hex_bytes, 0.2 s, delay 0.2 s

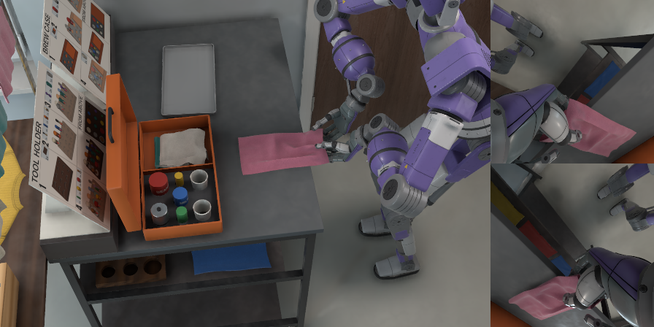R 198 1697 1342, -89 18 -42, 19 98 1, 26, tips 15 27 124, 21 67 125, 4 67 125, -12 67 122. L 206 1695 1268, -97 17 19, -18 -98 -3, 27, tips 15 -26 125, 21 -67 125, 4 -67 125, -13 -66 122. Base. Camera 2507, -1 81 58, 100 2 0

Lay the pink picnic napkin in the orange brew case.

80381E807800800800DFB8018208018007D28008027D38008007CE8007F97E0807800800800DD58017F280A80081980180082D800800830800800800800
